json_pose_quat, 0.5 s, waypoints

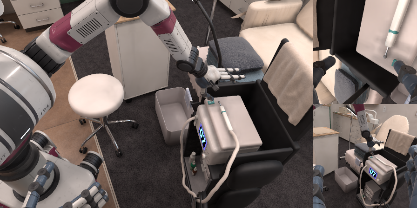R 437 -76 1122, 16 99 -7, 96 -13 24, 126, tips 0 -75 145, 23 74 147, 0 74 147, -23 74 147. L 676 530 883, 62 29 -73, -56 -48 -67, 92, tips 0 56 145, 23 -99 133, 0 -54 147, -23 -98 133. Camera 659 -182 1593, -22 59 -77, 93 36 1
{"right": {"position": [0.437, -0.076, 1.122], "rotation": [0.376, -0.494, -0.540, -0.569], "gripper": 0.126, "thumb": [0.000, -0.075, 0.145], "index": [0.023, 0.074, 0.147], "middle": [0.000, 0.074, 0.147], "ring": [-0.023, 0.074, 0.147]}, "left": {"position": [0.676, 0.530, 0.883], "rotation": [0.290, -0.828, 0.421, -0.229], "gripper": 0.092, "thumb": [0.000, 0.056, 0.145], "index": [0.023, -0.099, 0.133], "middle": [0.000, -0.054, 0.147], "ring": [-0.023, -0.098, 0.133]}}

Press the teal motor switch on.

{"right": {"position": [0.437, -0.077, 1.122]}, "left": {"position": [0.686, 0.555, 0.878], "rotation": [0.289, -0.822, 0.457, -0.180], "index": [0.023, -0.102, 0.129], "ring": [-0.023, -0.102, 0.129]}}
